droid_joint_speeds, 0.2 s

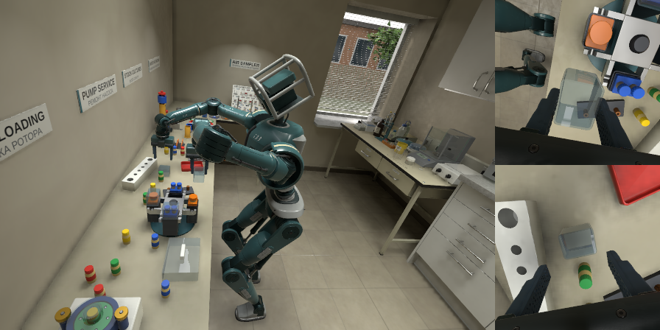R joints 98 33 -109 72 -79 78 -53, 566 -223 116, 0 0 -100, -100 1 0, 74. L joints 119 28 -106 117 -67 77 -6, 353 65 217, -1 -1 -100, 100 2 -1, 46. Torso joints 356. Base. Camera 303 968 762, -15 -87 -48, -99 9 14

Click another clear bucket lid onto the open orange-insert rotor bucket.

[-0.01, 0.00, 0.00, -0.01, 0.00, 0.00, -0.01, 0.32, 0.03, 0.68, -0.15, 0.19, -0.11, 0.13, -0.43, 0.65, 0.001, 0.000, 0.000, 0.00]
